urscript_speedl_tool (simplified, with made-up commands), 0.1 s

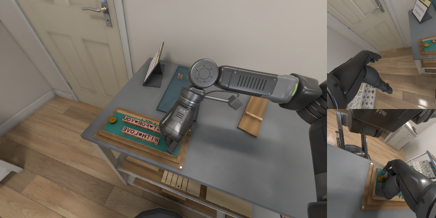R 60 378 191, 0 100 0, -57 0 -82, 16, tips 17 26 107, 18 68 108, 7 45 70, -10 42 62, -22 41 56. L -381 130 115, 0 100 0, 20 0 -98, 96, tips 15 12 123, 21 -106 124, 4 -106 125, -13 -107 122, -28 -104 102. Base. Head -12 35. Camera 406, 4 75 66, 100 -5 0

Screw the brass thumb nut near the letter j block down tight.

right: speedl(in_tool([0.000, 0.000, 0.000, 0.00, 0.00, 0.00]), a=5)
right: rq_move(224)
right: set_thumb([-0.041, 0.012, 0.001])
right: set_index([0.031, -0.020, 0.001])
right: set_middle([0.000, 0.000, 0.000])
right: set_ring([0.000, 0.000, 0.000])
right: set_little([0.000, 0.000, 0.000])
left: speedl(in_tool([0.000, 0.000, 0.000, 0.00, 0.00, 0.00]), a=5)
left: rq_move(0)
left: set_thumb([0.000, 0.000, 0.000])
left: set_index([0.000, 0.000, 0.000])
left: set_middle([0.000, 0.000, 0.000])
left: set_ring([0.000, 0.000, 0.000])
left: set_little([0.000, 0.000, 0.000])
set_base([0.000, 0.000, 0.00])
set_head([0.00, 0.00])
